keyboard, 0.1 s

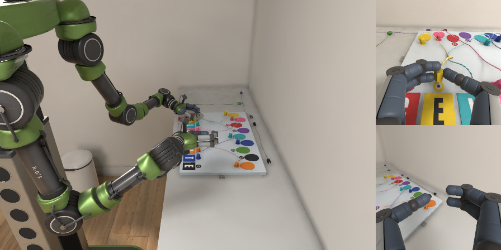R 73 508 820, 84 11 54, 55 -25 -80, 25, tips 0 -22 129, 12 21 130, -12 21 131. L 49 710 1367, 94 34 -2, -5 7 -100, 6, tips 0 15 129, 12 -4 130, -12 -13 130. Base. Camera 1629, -1 50 87, 100 3 0

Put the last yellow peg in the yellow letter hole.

L> w1 x6
